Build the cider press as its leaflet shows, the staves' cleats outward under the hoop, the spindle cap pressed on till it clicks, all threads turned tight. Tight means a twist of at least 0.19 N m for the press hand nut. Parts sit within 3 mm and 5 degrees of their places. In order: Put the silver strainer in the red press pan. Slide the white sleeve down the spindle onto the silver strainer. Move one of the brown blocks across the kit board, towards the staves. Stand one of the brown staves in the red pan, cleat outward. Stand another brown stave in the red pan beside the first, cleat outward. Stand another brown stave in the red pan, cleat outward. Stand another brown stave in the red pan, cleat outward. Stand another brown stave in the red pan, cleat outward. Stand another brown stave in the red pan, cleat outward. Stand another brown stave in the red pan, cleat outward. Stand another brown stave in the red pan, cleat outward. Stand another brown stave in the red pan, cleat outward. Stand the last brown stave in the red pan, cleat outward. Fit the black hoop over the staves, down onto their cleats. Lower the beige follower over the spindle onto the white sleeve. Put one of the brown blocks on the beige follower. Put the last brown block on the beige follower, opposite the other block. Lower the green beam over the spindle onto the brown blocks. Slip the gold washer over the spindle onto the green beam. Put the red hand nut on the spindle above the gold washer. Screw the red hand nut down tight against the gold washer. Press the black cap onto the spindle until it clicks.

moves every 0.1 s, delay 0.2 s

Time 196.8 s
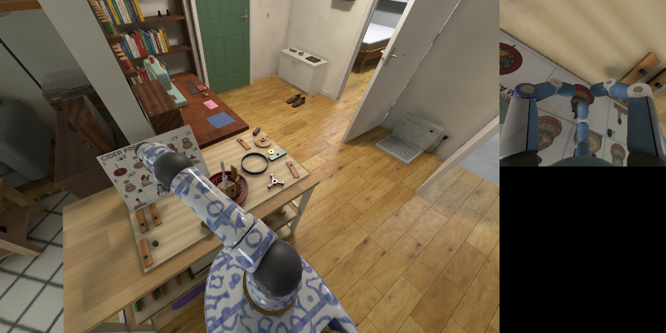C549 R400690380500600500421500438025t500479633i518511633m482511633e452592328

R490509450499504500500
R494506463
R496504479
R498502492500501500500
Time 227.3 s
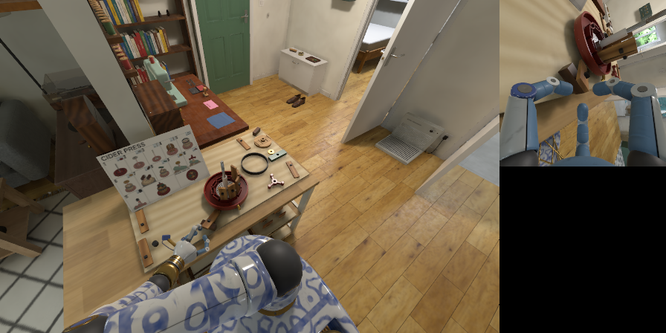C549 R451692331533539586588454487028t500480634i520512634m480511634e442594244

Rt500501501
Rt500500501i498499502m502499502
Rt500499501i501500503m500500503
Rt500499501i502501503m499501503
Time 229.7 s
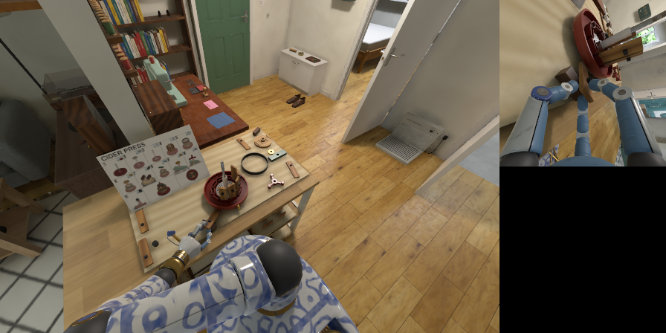C549 R453696336533537587587453487018t500484647i515509649m485509647e440599246

Ri492495498m502499500
Rt500502499i491495497m503499499
Rt500503498i491494496m505499498
Rt500504498m507499498
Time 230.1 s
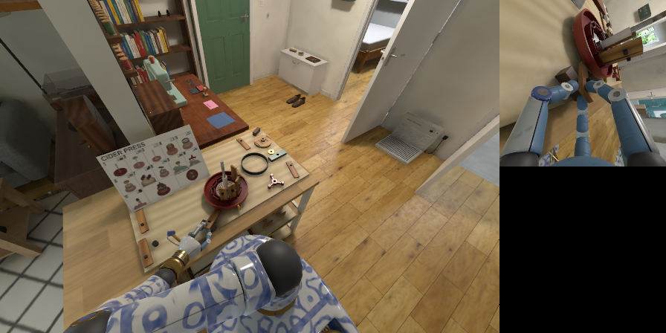C549 R453696336533537587587453487015t500483647i511506649m485508647e440599246

Rt500505497m508500497
R500498499t500506497m509500497
R498491494
R496482489
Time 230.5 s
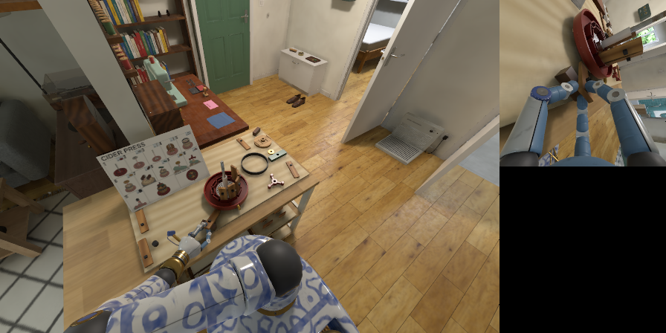C549 R453695336533537587587453487014t500484646i511506649m486508647e440599246

R496471489500500501500e510473495
R497464493501501502500e513466495
R497468498501503506500e512469498
R498477503502506511500
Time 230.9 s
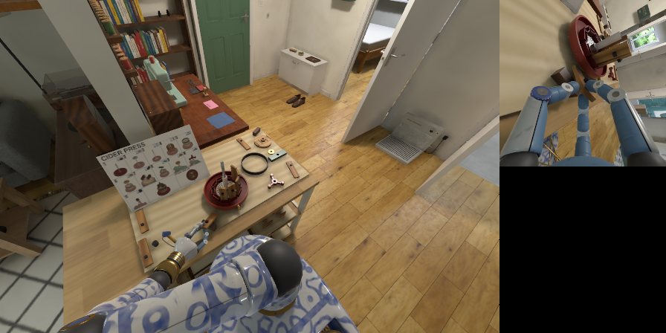C549 R451684332532538587588455487013t500485646i512507649m488508646e444588244

R498485509503509518500
R498489513503512523500
R498490515503514526500
R498490516503516528500
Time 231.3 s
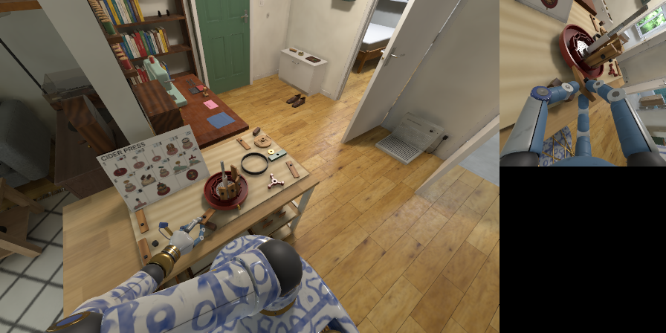C549 R451678334533542584594473477013t500485646i512507649m488508646e447581244

R498491517503517528500
R498491517503517528500e503490507
R498490517503518528500e503490507
R498489516504519527500
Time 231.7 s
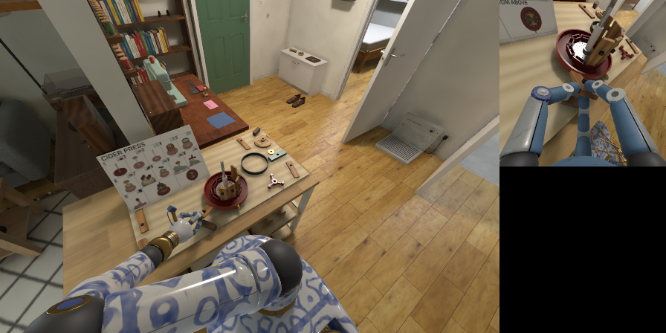C549 R450674341533552579588512455010t500486645i511505649m489509646e448575248

R498490516503520526500
R498491516503520526500
R499491517503521525500
R499490517503522524500
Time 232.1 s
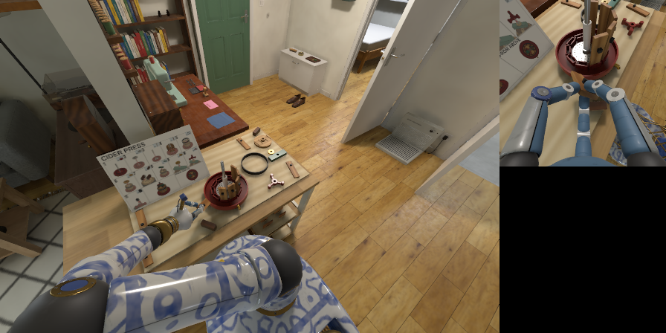C549 R449670347532562572561545435010t500487645i511505649m489509646e449570253

R498490517502522523500
R498490517502522523500
R498491517502524523500
R498491516502525522500
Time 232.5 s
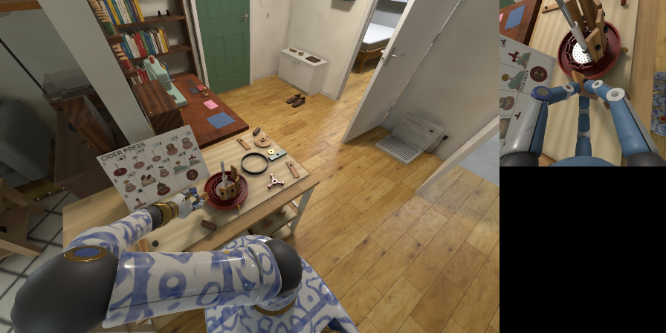C549 R448667354531570565518562424010t500487645i511504649m489509646e450564261

R498490516502525521500
R499490517502525520500e504493518
R499490517502526519500
R499491517501527519500
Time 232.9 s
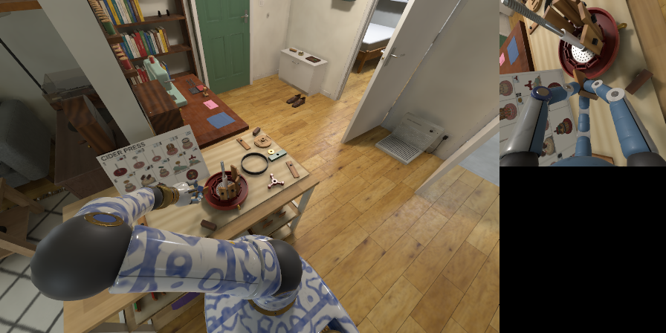C549 R447663361529578556469563429010t500487645i511504649m489509646e452559270

R498491517501527518500
R499491517501528517500
R498491516501528516500
R498491517501529516500
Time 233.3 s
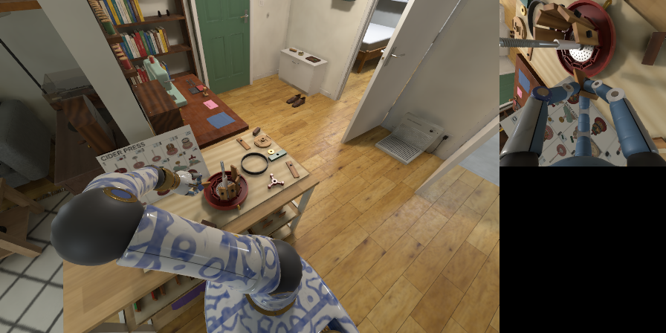C549 R446659368528585545425549455010t500487645i511504649m489509646e454557280

R499492517501529515500e498504516
R499493517501530514500
R499493517501530513500
R499494518501530513500
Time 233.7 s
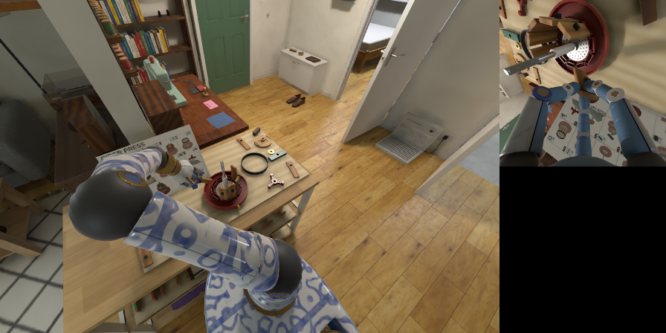C549 R446656375526590535405530493010t500487645i511504649m489509646e453558287

R499496518500531512500
R498497518500531511500
R498498519500531510500
R499498519500532509500e494517522
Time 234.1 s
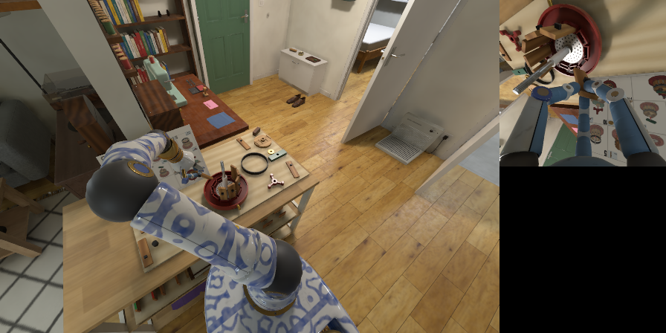C549 R445654381524594526406515532010t500487645i511504649m489509646e452561294

R499499519500532508500
R498500518500531507500
R498500518499532506500
R499500518499532506500
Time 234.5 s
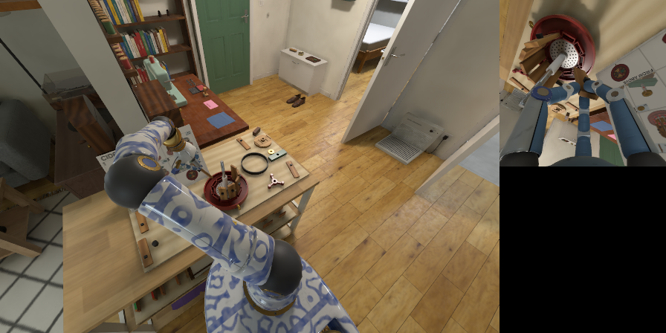C549 R444654390522597514434504575010t500487645i511504649m489509646e450569306

R499500517499530504500
R499501515499526502500
R498509510500518498500
R497517504501510494500
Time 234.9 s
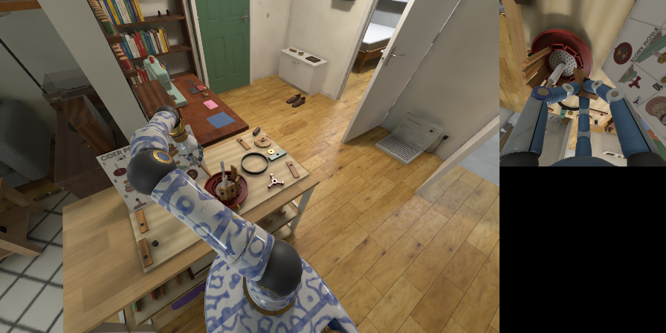C549 R443654396520598503472503596010t500487645i511504649m489509646e451577317

R496522499501504490500
R496521498501500489500
R498514498501499493500e491519500
R499505499
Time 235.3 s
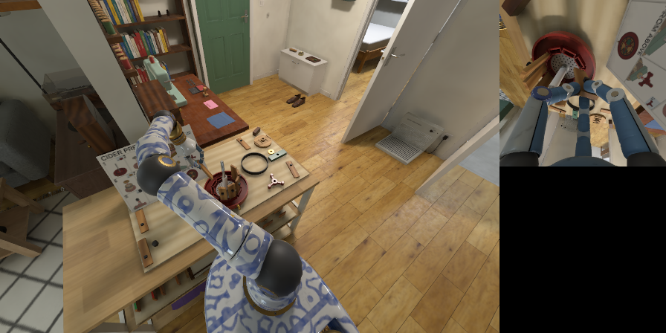C549 R442662397533594502482505598010t500487645i511504649m489509646e448588320

hold
R501499500500500500500
hold
hold
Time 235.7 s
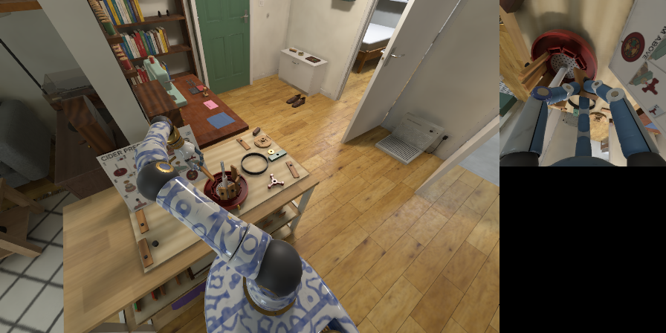C549 R442664397535594502481504598010t500487645i511504649m489509646e446590320

hold
hold
R500500500
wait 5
R499500499502504500500
R499500499505508500500
R498500498507511500500
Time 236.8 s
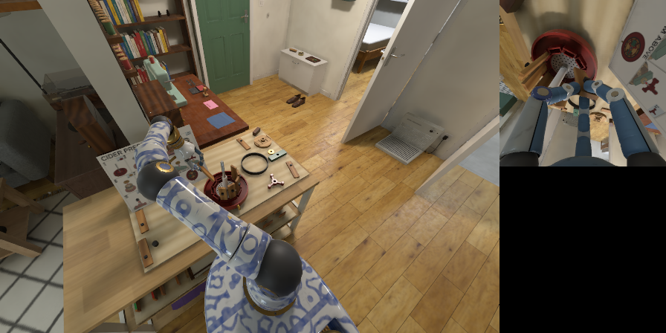C549 R442664397535594502482504598010t500487645i511504649m489509646e446590320

R498500497508512500500
R498501497508512500500
R498501498508512500500
R498501498508512501500
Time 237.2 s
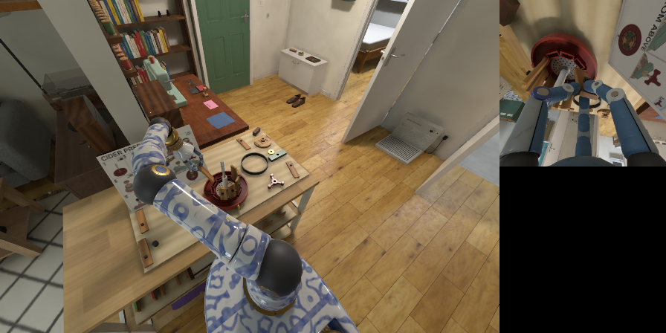C549 R441664396535593506498494600010t500487645i511504649m489509646e444590316

R498500497508512501500
R498500497508512501500
R498500497508511501500
R498500498507510501500
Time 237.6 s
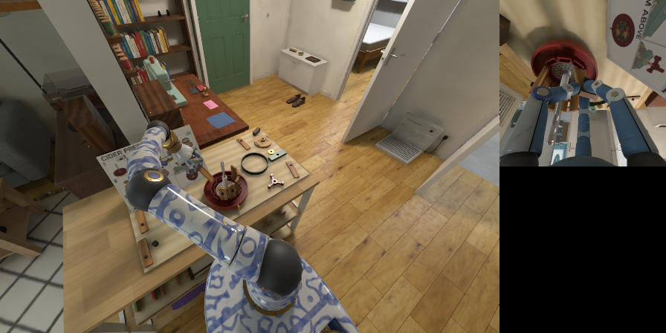C549 R440664395536593511516483597010t500487645i511504649m489509646e442591312

R499500498506509501500
R499500499504506501500
hold
hold
